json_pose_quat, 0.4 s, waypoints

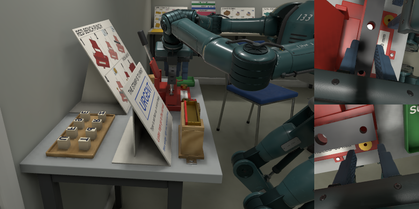R 463 -77 857, 0 0 -100, 1 -100 0, 36. L 509 7 886, 0 -50 -86, -100 -1 0, 27. Base. Camera 490 893 1126, 8 -92 -38, -100 -9 1
{"right": {"position": [0.463, -0.077, 0.857], "rotation": [0.002, 1.000, 0.007, 0.001], "gripper": 0.036}, "left": {"position": [0.509, 0.007, 0.886], "rotation": [0.183, 0.685, -0.681, 0.184], "gripper": 0.027}, "base": [0.000, 0.000, 0.000]}

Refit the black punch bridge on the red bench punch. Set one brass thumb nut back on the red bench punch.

{"left": {"position": [0.509, 0.006, 0.882], "rotation": [0.183, 0.685, -0.681, 0.185], "gripper": 0.015}}
